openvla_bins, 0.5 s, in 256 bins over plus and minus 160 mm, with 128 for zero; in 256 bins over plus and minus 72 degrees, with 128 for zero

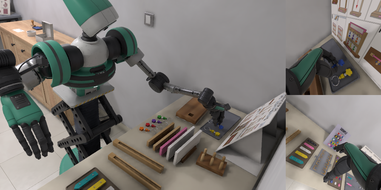R -284 117 586, -6 85 52, 74 39 -55, 96, tips 15 -12 123, 21 106 124, 4 106 125, -13 107 122, -28 104 102. L 389 149 1141, 5 89 46, -75 34 -57, 7, tips 15 -35 123, 24 -57 125, 7 -57 125, -10 -41 57, -21 -41 52. Base. Camera 738, 6 -85 -52

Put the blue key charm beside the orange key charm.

128 128 128 128 128 128 255 128 128 128 128 128 128 128 128 128 128 128 128 128 128 128 89 87 88 125 170 155 0 128 128 128 128 128 128 128 128 128 127 127 127 128 127 127 128 128 128
